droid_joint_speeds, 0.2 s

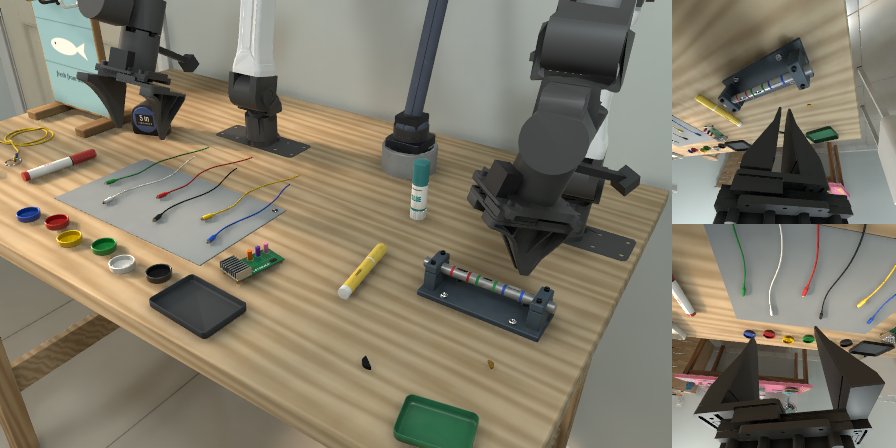R joints 2 -12 117 52 91 -18, 333 -308 916, 39 0 -92, -30 94 -13, 75. L joints -8 -4 115 62 75 -47, 315 320 890, 17 -24 -96, 65 76 -8, 8. Camera 906 470 1281, -71 -49 -51, -57 82 0

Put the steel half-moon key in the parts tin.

[0.00, 0.00, 0.00, 0.00, 0.00, 0.00, 0.00, 0.51, -0.01, 0.17, 0.03, 0.46, -1.02, 0.89]
